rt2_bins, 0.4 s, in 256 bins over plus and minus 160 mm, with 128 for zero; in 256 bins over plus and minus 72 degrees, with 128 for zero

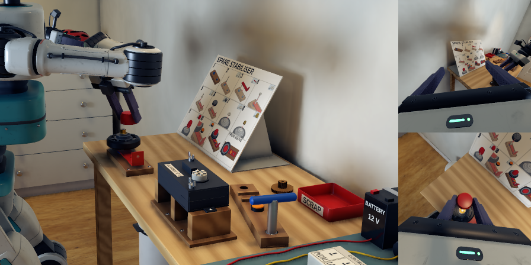R 375 61 123, 36 36 -86, 71 -71 0, 50. L 335 410 270, 80 -57 -17, -53 -81 24, 128. Base. Camera 122 -1586 560, 26 92 -28, 96 -27 2

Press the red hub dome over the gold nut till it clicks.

0 117 111 124 135 135 128 176 128 128 128 128 128 128 0 128 128 128
